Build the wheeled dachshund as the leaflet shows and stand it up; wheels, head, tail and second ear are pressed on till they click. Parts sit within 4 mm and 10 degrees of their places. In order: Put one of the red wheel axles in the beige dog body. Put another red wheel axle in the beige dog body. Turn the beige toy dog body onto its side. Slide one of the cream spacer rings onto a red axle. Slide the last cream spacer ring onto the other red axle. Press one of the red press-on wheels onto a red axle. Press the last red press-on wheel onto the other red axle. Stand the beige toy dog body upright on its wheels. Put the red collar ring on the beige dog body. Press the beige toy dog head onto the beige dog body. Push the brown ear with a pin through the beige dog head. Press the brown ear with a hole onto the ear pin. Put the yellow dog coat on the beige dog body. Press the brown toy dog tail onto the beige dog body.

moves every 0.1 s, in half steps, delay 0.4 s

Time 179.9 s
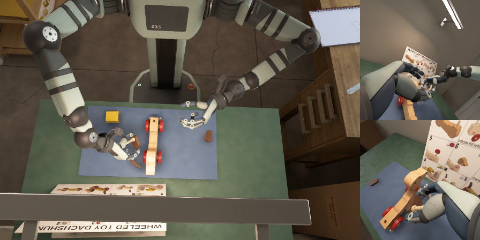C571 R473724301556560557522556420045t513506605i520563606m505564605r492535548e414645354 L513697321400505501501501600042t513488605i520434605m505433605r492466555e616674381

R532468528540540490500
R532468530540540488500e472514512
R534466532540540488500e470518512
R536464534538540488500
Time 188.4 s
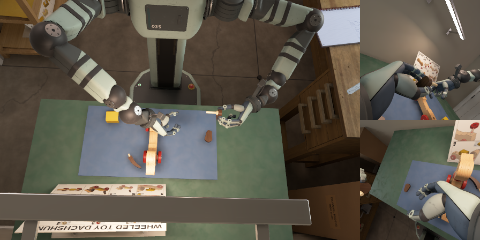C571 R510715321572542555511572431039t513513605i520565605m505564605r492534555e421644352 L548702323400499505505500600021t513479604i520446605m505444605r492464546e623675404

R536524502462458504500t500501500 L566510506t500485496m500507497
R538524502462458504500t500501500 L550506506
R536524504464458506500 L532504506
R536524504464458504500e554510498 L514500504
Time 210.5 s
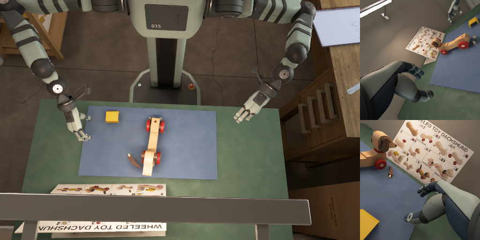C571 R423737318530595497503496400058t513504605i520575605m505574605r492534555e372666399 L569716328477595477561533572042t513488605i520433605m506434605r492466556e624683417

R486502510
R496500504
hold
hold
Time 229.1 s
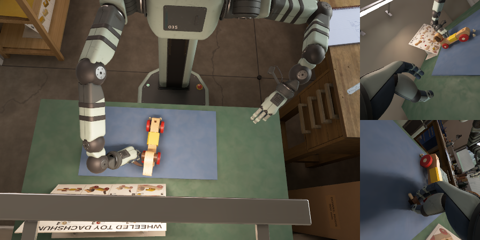C571 R466756292514598485576499565012t512528605i520553606m506553605r492534555e440676346 L584716328477595477561532573042t513488605i520433605m506434605r492466556e639682418

R426492520500482500500
R408494525500476500500r500500498
R412486537500472500500
R430470554500468500500
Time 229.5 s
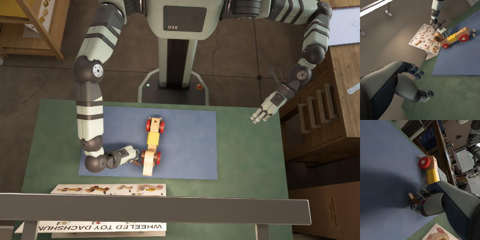C571 R464753293514598485575500566011t512529605i520553605m505552605r492534552e438672346 L584716328477595477561532573042t513488605i520433605m506434605r492466556e639682418

R474470558500468500500r500500498
R528488548502472500500
R550514532502480500500
R532532514500488500500
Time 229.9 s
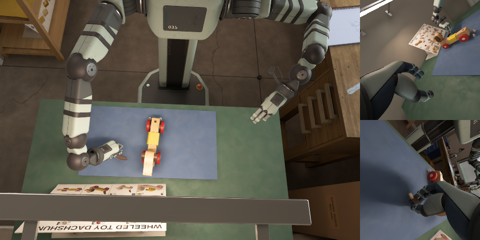C571 R448751297516598487564500577011t512529605i520553605m505552605r492534550e432671348 L584716328477595477561532573042t513488605i520433605m506434605r492466556e639682418

R508532504i498491497r500501499
hold
hold
R498498504
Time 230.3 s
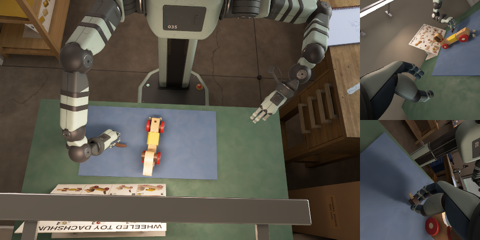C571 R449749307518598491548499588011t512529605i520553605m505552605r492534548e433661348 L584716328477595477561532573042t513488605i520433605m506434605r492466556e639682418

Rr499501499
R502504500502502500500
R502510496504504498500
R502514498506504498500
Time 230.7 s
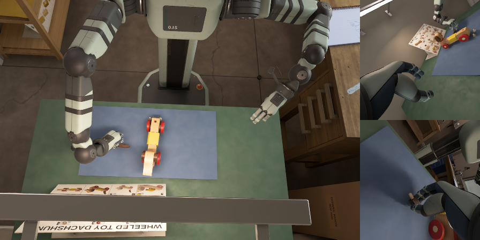C571 R450753307519598491546500589011t512529605i520553605m505552605r492535547e434664347 L584716328477595477561532573042t513488605i520433605m506434605r492466556e639682418

R500514500
R500508502500502500500
hold
R498498502
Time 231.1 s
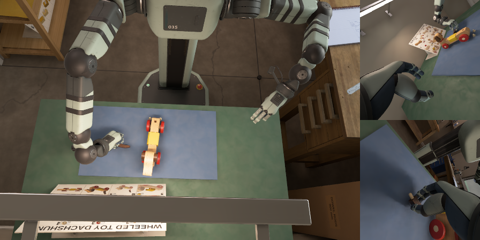C571 R451754307519598492547498588011t512529605i520553605m505552605r491536546e434667347 L584716328477595477561532573042t513488605i520433605m506434605r492466556e639682418

hold
hold
Rt501508498i500496499m500496499
Rt499500500i500499500m500499500
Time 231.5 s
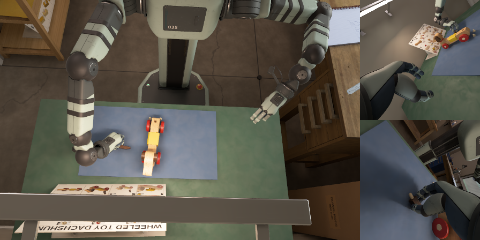C571 R451756306519598493548497587011t512529605i520553605m505552605r491536546e435669347 L584716328477595477561532573042t513488605i520433605m506434605r492466556e639682418

Rt500499500i500501500m500501500
hold
Rt500500499i500501500m500501500
Rt500499500i500502500m500502500
Rt500495500i500505500m500505500
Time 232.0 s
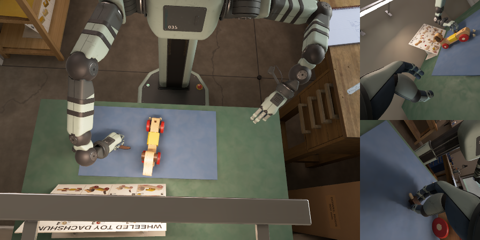C571 R451756306519598493548497587013t512528605i520553606m505553605r491536546e435670347 L584716328477595477561532573042t513488605i520433605m506434605r492466556e639682418

Rt501490500i500508500m500508500r500499504
Rt501490500i500508500m500508500r501497505
Ri500505500m500505500r501498506
Rt500497500i500501500r500499505
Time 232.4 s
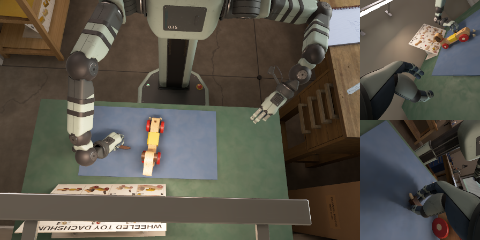C571 R451756306519598493548497587016t512526605i520555606m505554605r491536546e435670347 L584716328477595477561532573042t513488605i520433605m506434605r492466556e639682418

Rr500500504
hold
hold
Rr500500501
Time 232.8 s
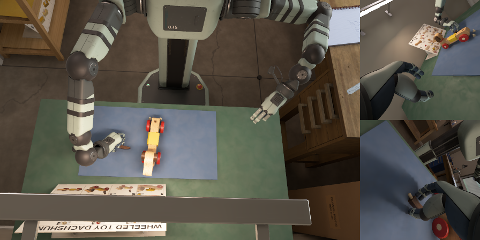C571 R451756306519598493548497587034t513517605i520563606m505563605r492534551e435670347 L584716328477595477561532573042t513488605i520433605m506434605r492466556e639682418

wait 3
R500488504
R500468504
R500456502500506500500
R500456502502514500500
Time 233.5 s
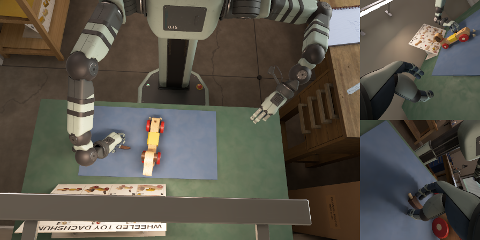C571 R451756306519598493548497587035t512516605i520562606m505563605r492533555e435670347 L584716328477595477561532573042t513488605i520433605m506434605r492466556e639682418

R500468504502528500500
R500482504502544500500
R500492504502554500500
R500496502504556500500
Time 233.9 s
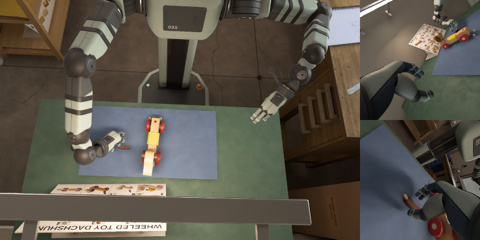C571 R451751306519598493550497587035t512516605i520562606m505563605r492533555e434665347 L584716328477595477561532573042t513488605i520433605m506434605r492466556e639682418

R500496502504556500500
R502496502502556500500
R502496504502556500500
R502494504502554500500
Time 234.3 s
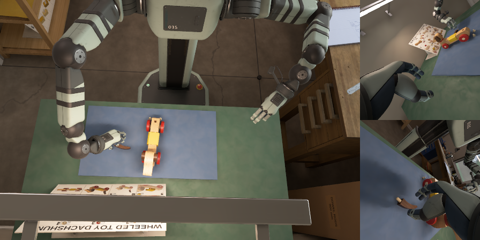C571 R451747306516598490572496569035t512516605i520562606m505563605r492533555e427659351 L584716328477595477561532573042t513488605i520433605m506434605r492466556e639682418

R500496504502554500500
R502496502502556500500
R502496502502556502500
R502496502502556502500
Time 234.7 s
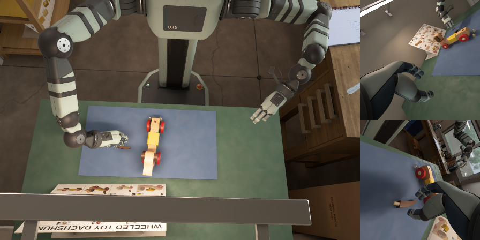C571 R451746306510599487594495535035t512516605i520562606m505563605r492533555e418655357 L584716328477595477561532573042t513488605i520433605m506434605r492466556e639682418

R502496502502556500500
R502496502502556500500
R502498502502556502500
R502498500500556502500
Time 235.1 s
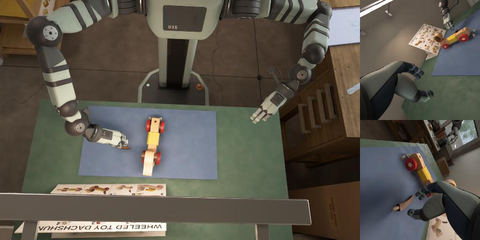C571 R452745306504599486600495496035t512516605i520562606m505563605r492533555e411652364 L584716328477595477561532573042t513488605i520433605m506434605r492466556e639682418

R502498500500554502500
R500500500502554502500
R500502502502556502500
R502502502500556502500
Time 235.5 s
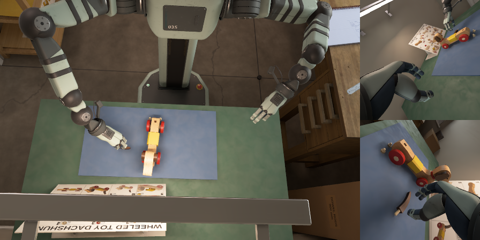C571 R452745306497599487590497456035t512516605i520562606m505563605r492533555e407650369 L584716328477595477561532573042t513488605i520433605m506434605r492466556e639682418

R502502500500556502500
R500502500500556502500
R500502500500556502500
R500502502502556502500
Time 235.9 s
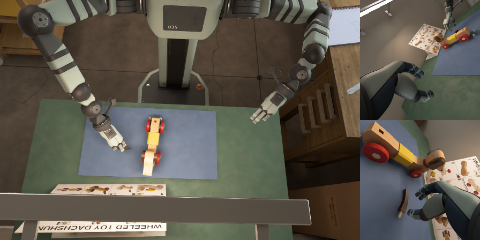C571 R452745306492599491565499424035t512516605i520562606m505563605r492533555e407649369 L584716328477595477561532573042t513488605i520433605m506434605r492466556e639682418

R500502502502556502500
R500502500500556504500
R500502498500558504500
R500502500500558502500
